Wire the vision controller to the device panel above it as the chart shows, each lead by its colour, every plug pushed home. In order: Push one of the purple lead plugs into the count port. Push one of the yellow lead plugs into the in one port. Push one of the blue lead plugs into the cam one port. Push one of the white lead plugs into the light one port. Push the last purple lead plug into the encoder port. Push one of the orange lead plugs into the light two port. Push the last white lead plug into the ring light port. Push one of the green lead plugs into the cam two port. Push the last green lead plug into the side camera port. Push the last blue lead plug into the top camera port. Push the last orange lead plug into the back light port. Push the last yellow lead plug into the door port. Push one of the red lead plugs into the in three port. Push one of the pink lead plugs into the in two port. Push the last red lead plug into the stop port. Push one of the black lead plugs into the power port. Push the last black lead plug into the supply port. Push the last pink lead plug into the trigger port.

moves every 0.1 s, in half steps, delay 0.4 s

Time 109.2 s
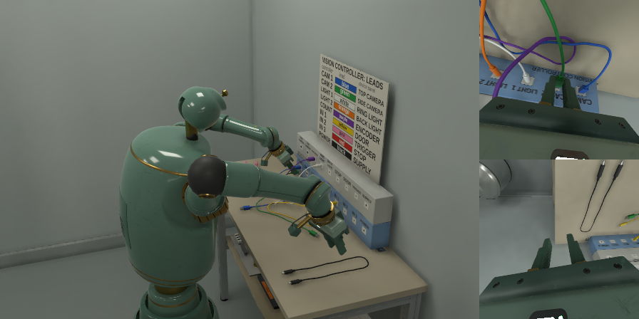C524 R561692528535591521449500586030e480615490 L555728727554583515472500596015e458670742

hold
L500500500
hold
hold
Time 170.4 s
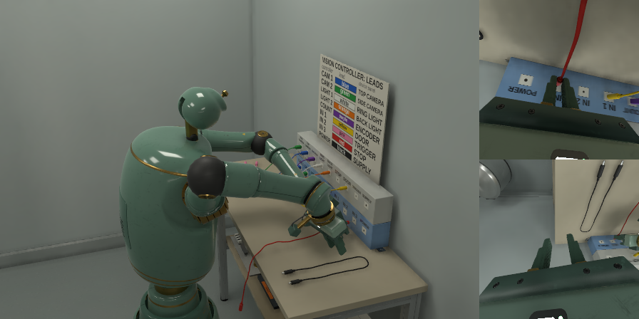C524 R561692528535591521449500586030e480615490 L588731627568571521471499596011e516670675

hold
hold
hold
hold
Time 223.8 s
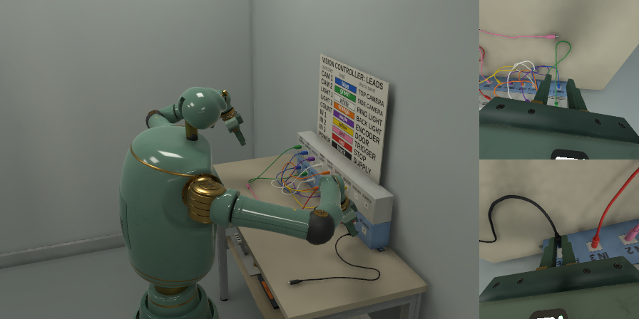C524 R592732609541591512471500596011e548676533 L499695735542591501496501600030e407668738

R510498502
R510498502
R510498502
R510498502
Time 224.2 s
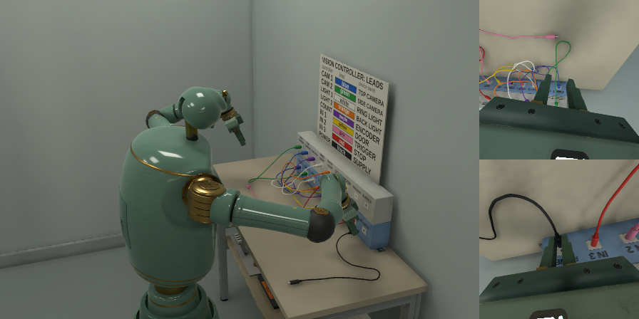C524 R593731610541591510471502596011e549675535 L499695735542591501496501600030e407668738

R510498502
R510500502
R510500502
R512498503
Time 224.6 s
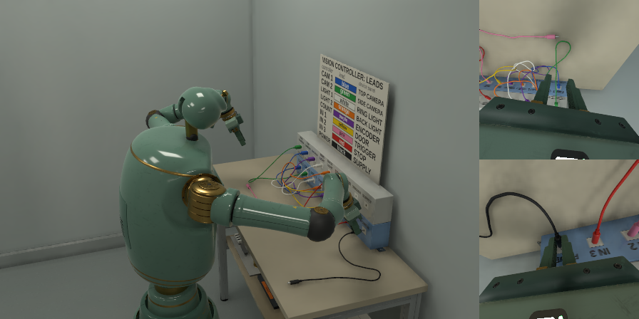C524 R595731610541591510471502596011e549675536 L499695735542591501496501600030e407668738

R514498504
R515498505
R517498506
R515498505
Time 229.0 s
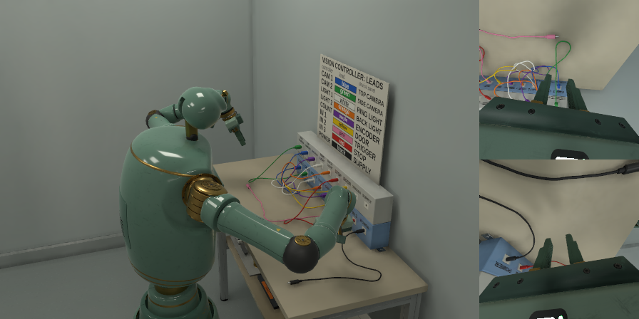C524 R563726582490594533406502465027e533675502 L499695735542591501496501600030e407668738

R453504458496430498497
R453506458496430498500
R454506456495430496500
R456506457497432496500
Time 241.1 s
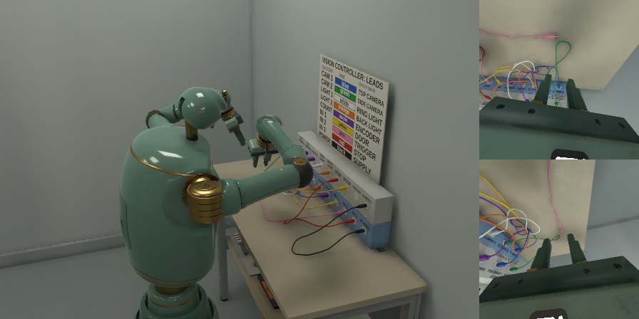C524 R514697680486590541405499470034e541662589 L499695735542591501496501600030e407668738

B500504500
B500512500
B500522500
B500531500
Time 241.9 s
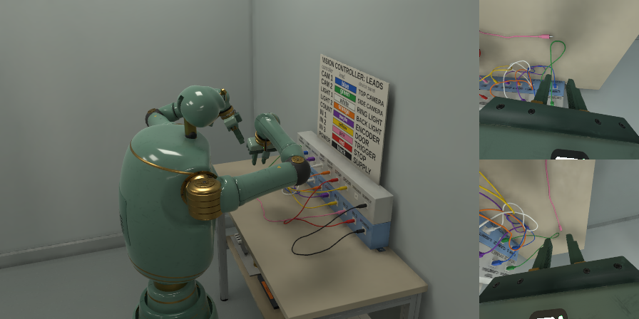C524 R513697685486590542405499470028e540662594 L497694739542591501496500600030e405668743

B500543500
B500538500
B500531500
B500523500
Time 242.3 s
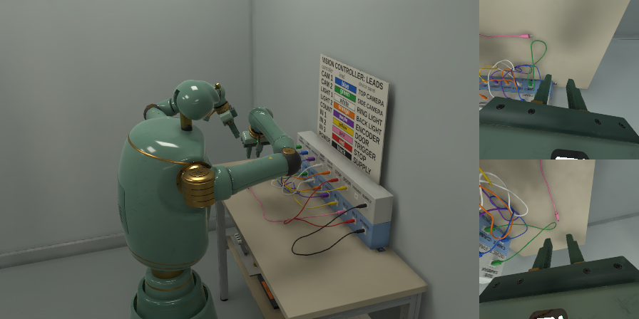C524 R507697705486590541405499470028e534662611 L492694759542591501496501600030e401668761

B500514500
hold
hold
hold
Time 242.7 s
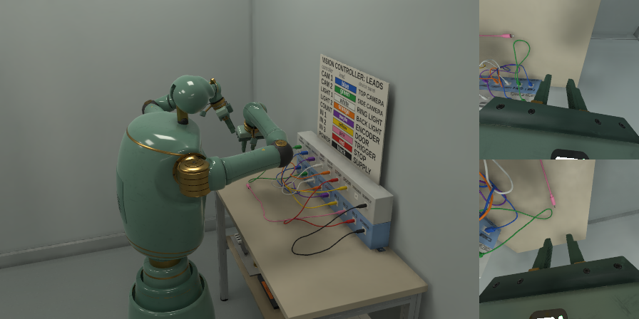C524 R503697719486590541405499470028e530662627 L488695773542591501496501600030e396668776

hold
hold
hold
hold
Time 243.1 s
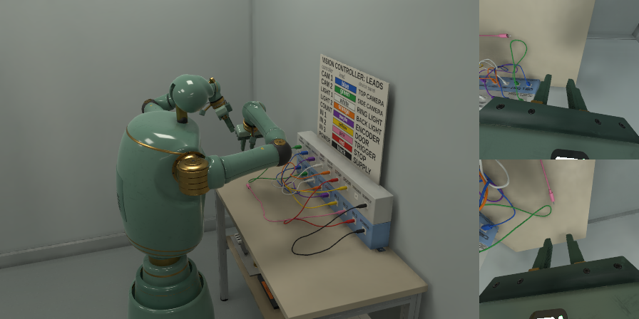C524 R502697722486590541405499470028e529662631 L487694776542591501496501600030e395668780

R500514500
R500536500
R501564498498500499500
R501586498
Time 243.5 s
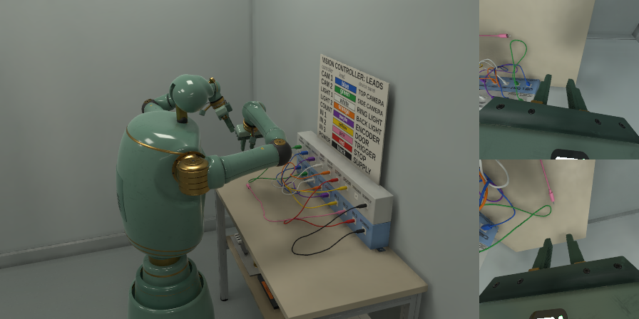C524 R502697722486590541405499470028e529662631 L487695776542591501496501600030e395668780

R502598501499500497500
R502598501
R501590498
R501580498
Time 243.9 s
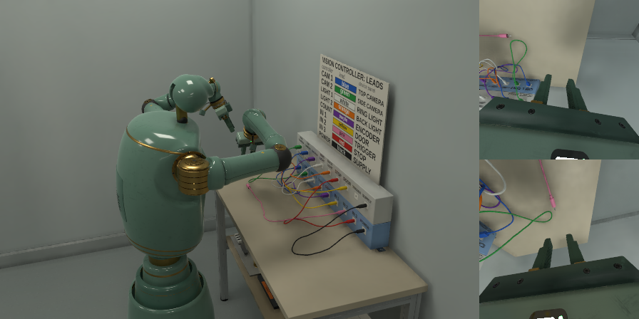C524 R502708722486590540405499470028e529667630 L487695776542591501496501600030e395668780

R501558498
R498536499
R498516499
hold
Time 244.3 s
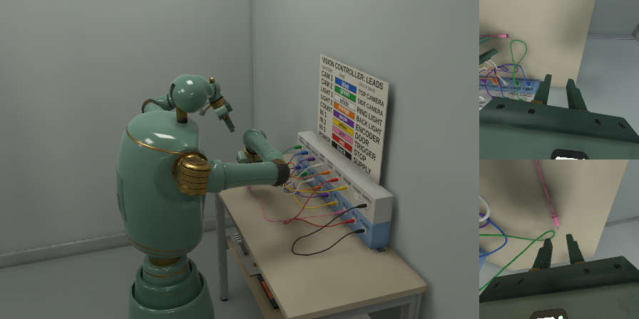C524 R502726722487591540405500470028e527680630 L487695776542591501496501600030e395668780

hold
hold
hold
R503506499
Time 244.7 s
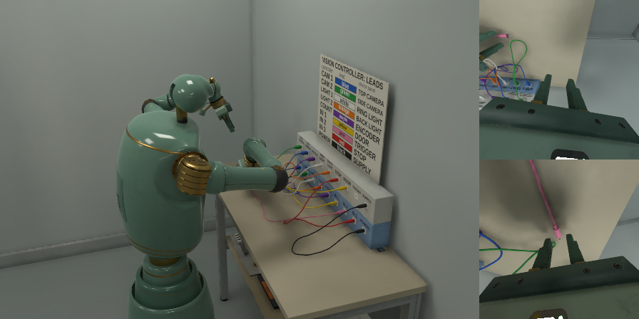C524 R502736722487591540405500470028e526686629 L487695776542591501496501600030e395668780

R503516499500498500503
R502524501
R500528500500498500496
R500522500
R501514498
hold
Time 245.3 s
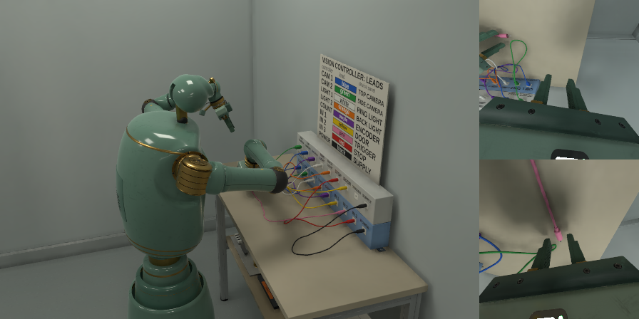C524 R503738722487591540405500469031e526687629 L487695776542591501496501600030e395668780

hold
R500500500500500500473
hold
hold
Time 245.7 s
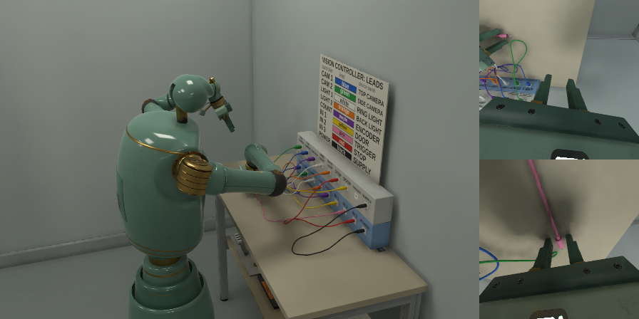C524 R503742722486591540405500468027e525690629 L487695776542591501496501600030e395668780

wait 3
R499486497
R501468494
R503440488500502500500
R508412482500504500500
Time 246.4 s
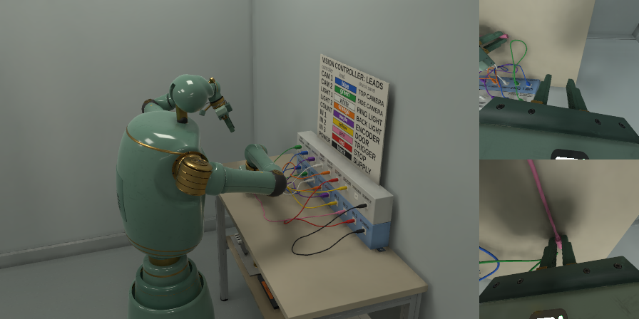C524 R503742722487591540405500468011e525690629 L487695776542591501496501600030e395668780

R513388477499508502500
R517374473499510502500
R522372466500514500500
R531382457500520500500
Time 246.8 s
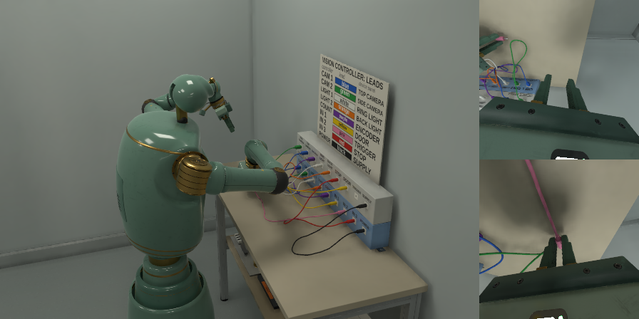C524 R503738721487591540405500468011e527686628 L487695776542591501496501600030e395668780

R548416434499530502500
R566452414499540502500
R580478398499548502500
R587492388497552501500
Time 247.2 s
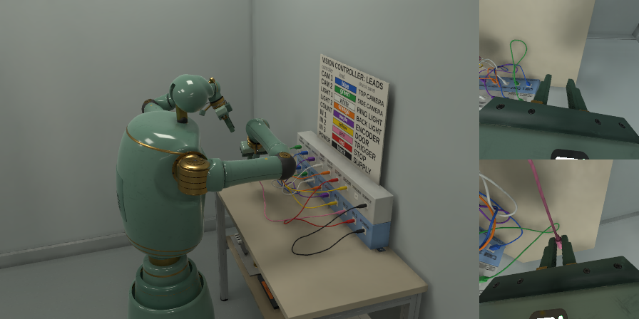C524 R508710715490590542403500477011e532669623 L487695776542591501496501600030e395668780

R589498385497554501500
R589500385497556501500
R591500386498556499500
R592500384500556500500e483498404
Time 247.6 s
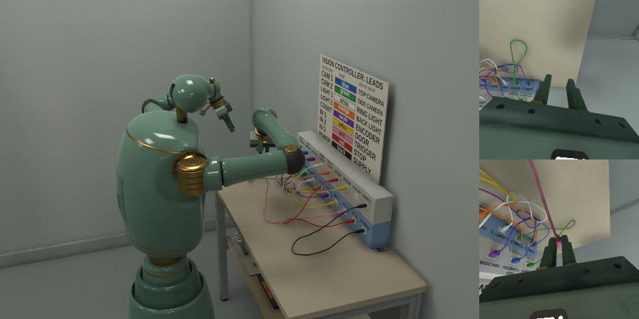C524 R519697701500590543400500500011e538658604 L487695776542591501496501600030e395668780

R592500384499556502500
R592504384499554502500
R591510386498554499500
R589516385498556499500
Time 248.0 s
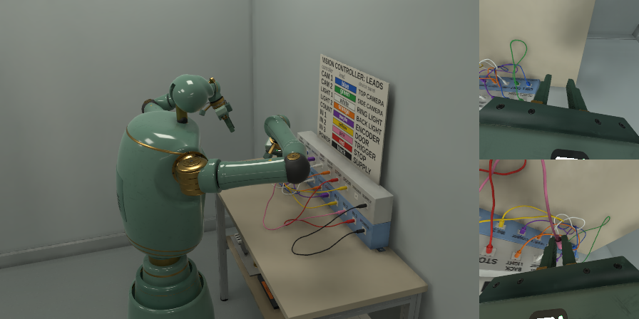C524 R541697673519590538411500545011e537654580 L487695776542591501496501600030e395668780

R589522389500554500500
R587526399500548500500
R580530427498538499500
R569526457498526499500
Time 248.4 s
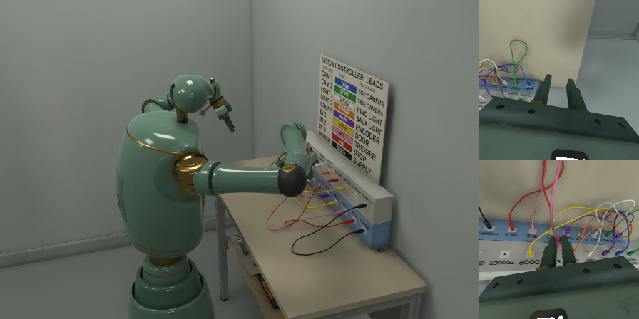C524 R558698651530591530432499573011e532655561 L487694776542591501496501600030e395668780

R550518483498514499500
R532512497
R514506502
hold
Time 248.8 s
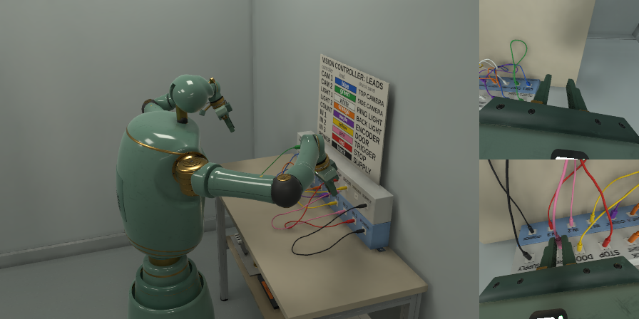C524 R579704628539591515466499594011e528658553 L487694776542591501496501600030e395668780

hold
hold
hold
hold
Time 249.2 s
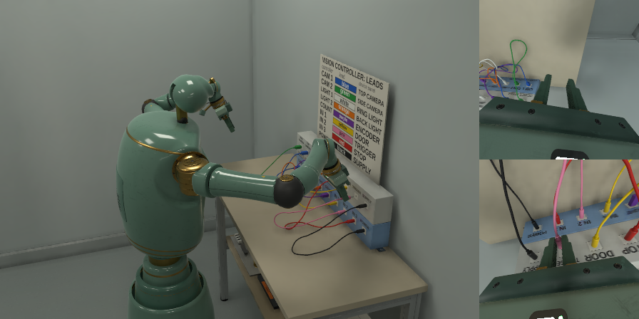C524 R587707626540591512472500596011e530660556 L487695776542591501496501600030e395668780

R500498500
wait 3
R500500500
R502500501498498499500
R504500500
R508500502
R509498504
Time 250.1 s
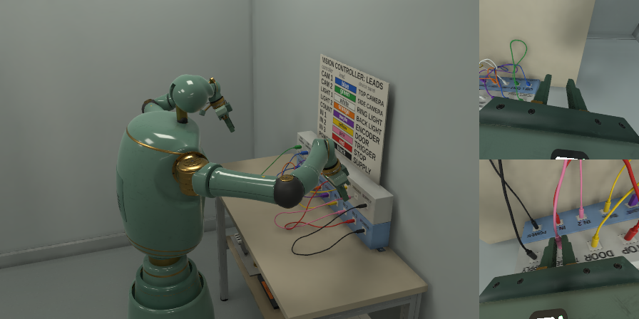C524 R587707626540591512472500596011e530660556 L487695776542591501496501600030e395668780

R507498503
R508498502
R508500502
R510500502
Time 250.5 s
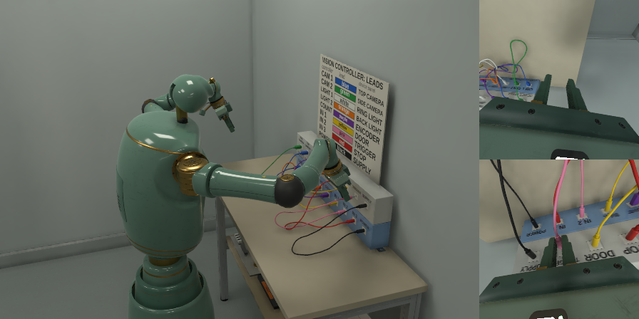C524 R588707626541591511471501596011e530660557 L487695776542591501496501600030e395668780

R512500503
R512500503
R512500503
R514500504
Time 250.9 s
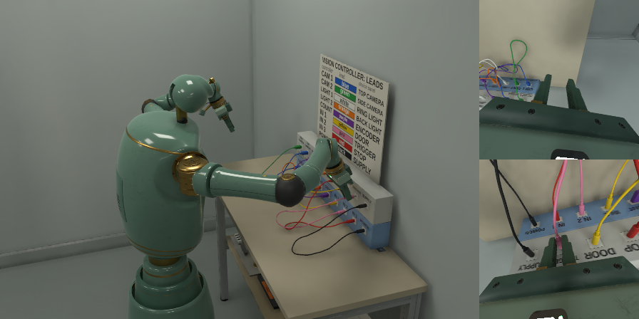C524 R590707627541591511471501596011e531660558 L487694776542591501496501600030e395668780

R515500505
R516500503499500497500
R516500503
R518500504
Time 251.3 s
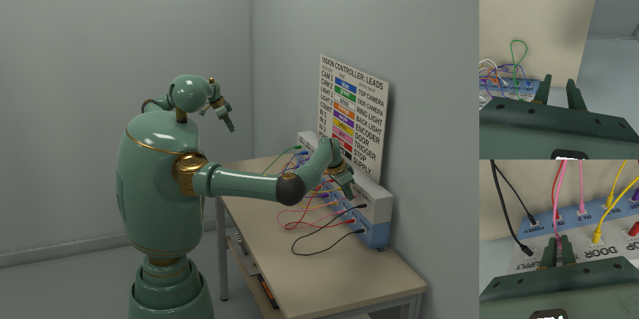C524 R591707627540591511471501596011e531660559 L486694776542591501496501600030e395668780

R502500501501500498500
hold
hold
hold
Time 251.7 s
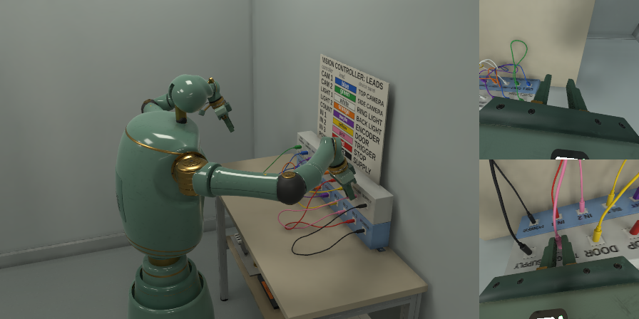C524 R592707628539592510471502596011e532660561 L486694776543590501496501600030e395668780

hold
hold
R500500500500500500500
hold
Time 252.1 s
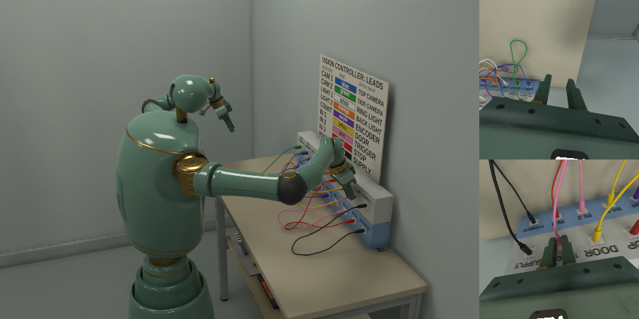C524 R592707628539591511471502596011e532660561 L486694776542591501496501600030e395668780

hold
hold
R500500500500500500515
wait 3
R498496499
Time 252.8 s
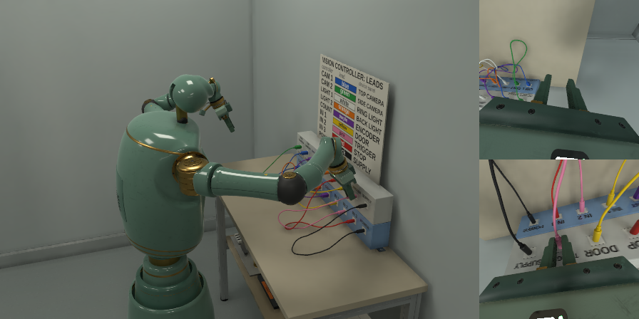C524 R592707628539591510471502596014e532660561 L487694776542591501496501600030e395668780

R494488499501500498500
R484476492
R467464476501498498500
R452460456501494498500
R437470427500490500500
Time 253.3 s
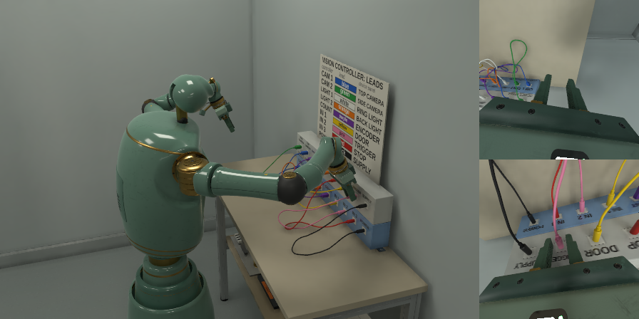C524 R592706628540591510471502596026e532660561 L487695776542591501496501600030e395668780

R427482402499488502505
R422488389499488502500
R419492385501486503500
R420492383501486503500
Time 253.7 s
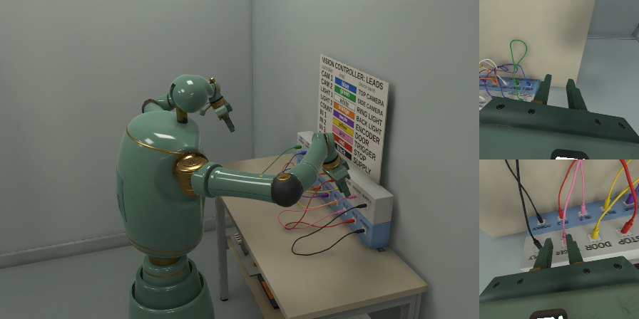C524 R584699621541590512468501595026e528657553 L487695776542591501496501600030e395668780

R420494383499486502500
R422494389499486502500
R430494399499488502500
R449496425499490502500
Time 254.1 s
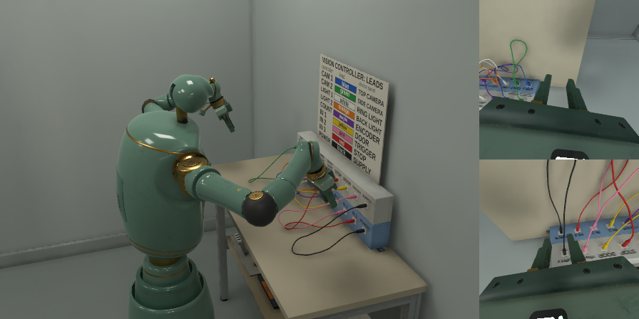C524 R567696597539591517459501591031e509659531 L487695776542591501496501600030e395668780

R466498454499494502500
R484500477
hold
hold
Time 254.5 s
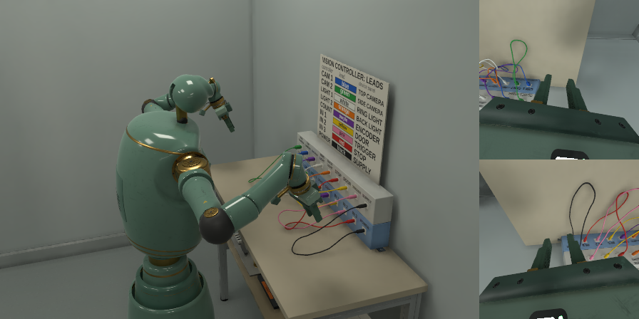C524 R553695576537591521451500587031e482663517 L487694776542591501496501600030e395668780

hold
hold
hold
R500498500
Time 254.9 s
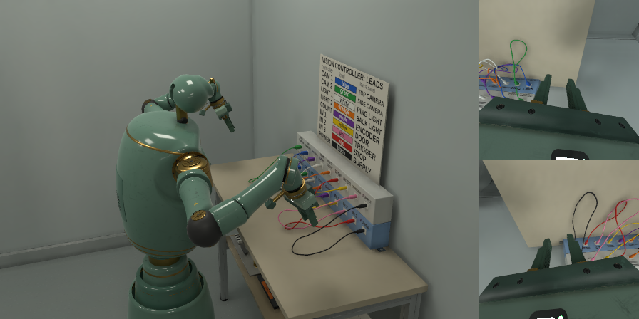C524 R549695570536591521449500586031e474664515 L487694776542591501496501600030e395668780

hold
hold
hold
hold
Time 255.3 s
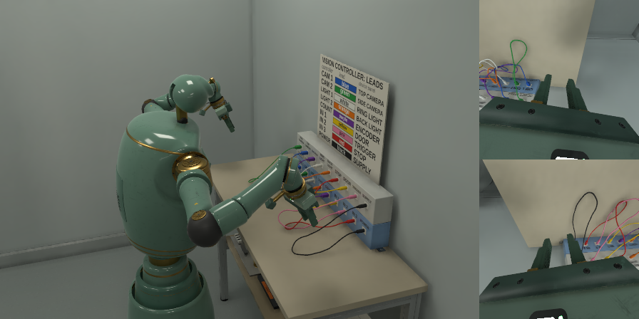C524 R549695570536591521449500586031e474664515 L487694776542591501496501600030e395668780

hold
hold
hold
hold
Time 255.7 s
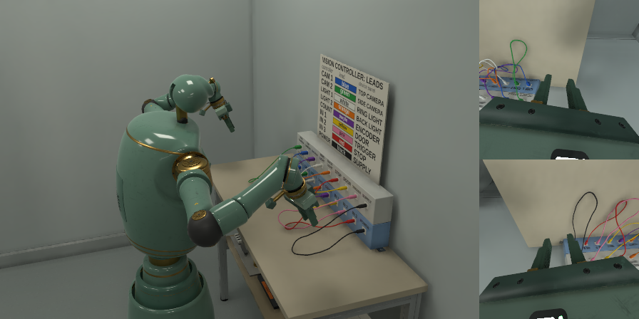C524 R549695570536591521449500586031e474664515 L487695776542591501496501600030e395668780

done
